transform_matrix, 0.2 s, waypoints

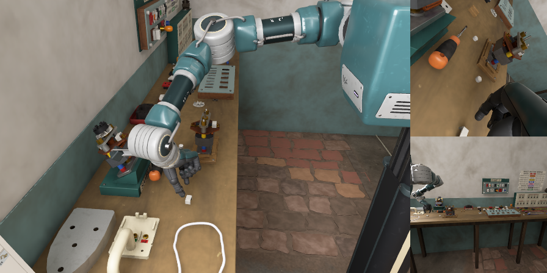R 464 22 853, -25 2 -97, -9 -100 0, 19, tips 15 23 124, 15 70 125, 7 44 75, -10 40 66, -22 40 59. Base. Camera 344 642 1375, 9 -86 -51, -99 -10 0
matrix: 0.963 -0.091 -0.252 0.464 -0.088 -0.996 0.022 0.022 -0.253 0.001 -0.967 0.853; gripper: 0.019; thumb: 0.015 0.023 0.124; index: 0.015 0.070 0.125; middle: 0.007 0.044 0.075; ring: -0.010 0.040 0.066; little: -0.022 0.040 0.059
base: 0.000 0.000 0.000

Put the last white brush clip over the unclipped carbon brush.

matrix: 0.962 -0.101 -0.252 0.457 -0.098 -0.995 0.024 0.023 -0.253 0.001 -0.967 0.826; gripper: 0.016; thumb: 0.015 0.026 0.124; index: 0.015 0.067 0.125; middle: 0.007 0.044 0.074
